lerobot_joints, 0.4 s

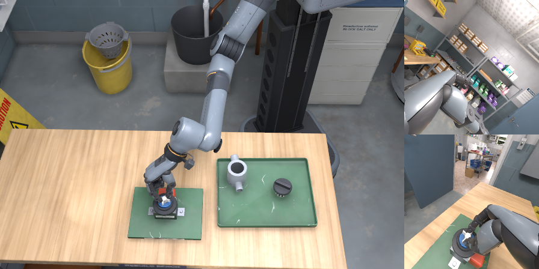R joints -2 31 25 77 0 -64 90, 415 -714 103, 38 -1 -92, -24 -97 -9, 0, tips 16 34 123, 24 55 124, 6 45 64, -14 43 56. L joints 21 37 -9 119 -127 40 -98, 562 23 496, 25 -96 -12, -97 -25 -2, 96, tips 17 13 122, 29 -106 123, 6 -107 125, -18 -107 121. Torso joints 781. Base. Camera 1009 -779 1222, -55 18 -81, 34 94 -2
{"right_j1.pos": -2.4, "right_j2.pos": 31.4, "right_j3.pos": 25.0, "right_j4.pos": 77.2, "right_j5.pos": 0.0, "right_j6.pos": -64.4, "right_j7.pos": 90.3, "right_grip.pos": 0, "right_thumb_x.pos": 16.0, "right_thumb_y.pos": 33.7, "right_thumb_z.pos": 122.9, "right_index_x.pos": 24.2, "right_index_y.pos": 55.2, "right_index_z.pos": 124.2, "right_middle_x.pos": 5.6, "right_middle_y.pos": 44.7, "right_middle_z.pos": 63.5, "right_ring_x.pos": -13.5, "right_ring_y.pos": 42.6, "right_ring_z.pos": 56.2, "left_j1.pos": 21.1, "left_j2.pos": 37.3, "left_j3.pos": -9.0, "left_j4.pos": 118.8, "left_j5.pos": -127.0, "left_j6.pos": 39.9, "left_j7.pos": -97.5, "left_grip.pos": 100, "left_thumb_x.pos": 16.8, "left_thumb_y.pos": 12.6, "left_thumb_z.pos": 122.0, "left_index_x.pos": 29.1, "left_index_y.pos": -106.0, "left_index_z.pos": 123.5, "left_middle_x.pos": 5.6, "left_middle_y.pos": -106.9, "left_middle_z.pos": 124.6, "left_ring_x.pos": -18.0, "left_ring_y.pos": -107.0, "left_ring_z.pos": 121.0, "t1.pos": 781.2, "forward.pos": 0.0, "left.pos": 0.0, "turn_left.pos": 0.0}

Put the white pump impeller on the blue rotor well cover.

{"right_j1.pos": -1.7, "right_j2.pos": 31.2, "right_j3.pos": 24.5, "right_j4.pos": 74.6, "right_j5.pos": -0.3, "right_j6.pos": -62.7, "right_j7.pos": 90.6, "right_grip.pos": 0, "right_thumb_x.pos": 23.8, "right_thumb_y.pos": 60.2, "right_thumb_z.pos": 111.6, "right_index_x.pos": 22.2, "right_index_y.pos": 29.1, "right_index_z.pos": 110.1, "right_middle_x.pos": 5.6, "right_middle_y.pos": 44.7, "right_middle_z.pos": 63.5, "right_ring_x.pos": -13.4, "right_ring_y.pos": 42.6, "right_ring_z.pos": 56.1, "left_j1.pos": 21.6, "left_j2.pos": 36.9, "left_j3.pos": -9.4, "left_j4.pos": 118.5, "left_j5.pos": -127.5, "left_j6.pos": 40.2, "left_j7.pos": -97.3, "left_grip.pos": 100, "left_thumb_x.pos": 16.8, "left_thumb_y.pos": 12.6, "left_thumb_z.pos": 122.0, "left_index_x.pos": 29.1, "left_index_y.pos": -105.9, "left_index_z.pos": 123.5, "left_middle_x.pos": 5.6, "left_middle_y.pos": -106.9, "left_middle_z.pos": 124.6, "left_ring_x.pos": -18.0, "left_ring_y.pos": -107.0, "left_ring_z.pos": 121.0, "t1.pos": 780.8, "forward.pos": 0.0, "left.pos": 0.0, "turn_left.pos": 0.0}
